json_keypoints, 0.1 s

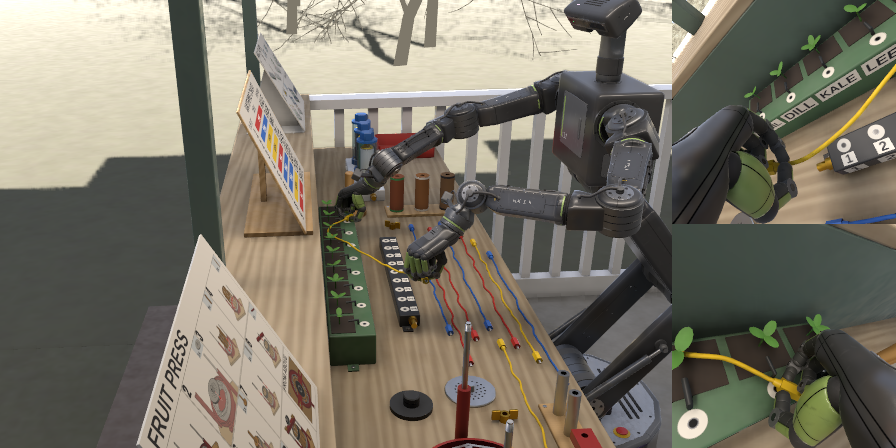R 693 -84 69, 12 11 -99, 69 -72 1, 1, tips 18 34 105, 19 57 106, 7 43 68, -10 40 61, -21 39 55. L 556 400 123, 2 12 -99, -98 -20 -4, 0, tips 18 -39 107, 20 -52 108, 6 -45 63, -10 -43 55, -22 -42 51. Base. Camera 814 1810 886, -4 -92 -40, -100 5 -2
{"right": {"points": [678.2, -97.4, 187.6, 685.7, -76.5, 69.2, 700.3, -91.8, 69.3], "thumb": [17.7, 34.3, 105.0], "index": [18.7, 57.4, 106.4], "middle": [6.7, 43.4, 68.1], "ring": [-9.8, 39.8, 61.1], "little": [-20.8, 39.2, 55.1]}, "left": {"points": [554.2, 386.2, 242.1, 546.5, 398.4, 122.5, 566.1, 402.3, 123.3], "thumb": [18.0, -39.0, 107.1], "index": [19.8, -51.6, 108.0], "middle": [6.5, -45.2, 62.5], "ring": [-10.0, -43.4, 55.2], "little": [-22.4, -42.4, 50.8]}, "base": [0.0, 0.0, 0.000]}

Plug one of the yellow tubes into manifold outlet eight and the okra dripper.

{"right": {"points": [678.2, -99.0, 185.3, 685.9, -78.7, 66.9, 699.7, -93.2, 67.0], "thumb": [19.8, 53.5, 94.6], "index": [22.5, 39.2, 95.3], "middle": [6.6, 43.4, 66.1], "ring": [-9.9, 40.0, 58.8], "little": [-20.7, 39.2, 53.6]}, "left": {"points": [555.2, 385.8, 242.5, 547.4, 398.0, 123.0, 567.0, 401.9, 123.8], "thumb": [19.1, -51.0, 100.0], "index": [21.2, -41.1, 100.9], "middle": [6.4, -44.6, 62.0], "ring": [-10.6, -43.2, 55.4], "little": [-21.5, -42.7, 50.2]}, "base": [0.0, 0.1, 0.000]}
